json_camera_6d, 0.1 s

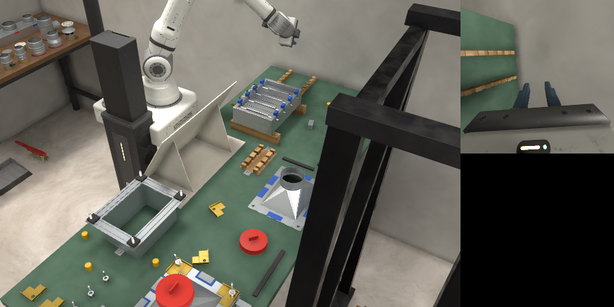R 276 -495 1828, 41 0 91, 22 -97 -10, 30. Base. Camera 1051, -1 -77 -64
{"arm": {"position": [0.276, -0.495, 1.828], "rotation": [-0.885, -0.246, 0.395, 0.224, -0.969, -0.102], "gripper": 0.030}, "base": [0.000, 0.000, 0.000]}

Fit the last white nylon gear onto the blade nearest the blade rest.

{"arm": {"position": [0.286, -0.487, 1.827], "rotation": [-0.889, -0.238, 0.391, 0.219, -0.971, -0.092], "gripper": 0.040}, "base": [0.000, 0.000, 0.000]}
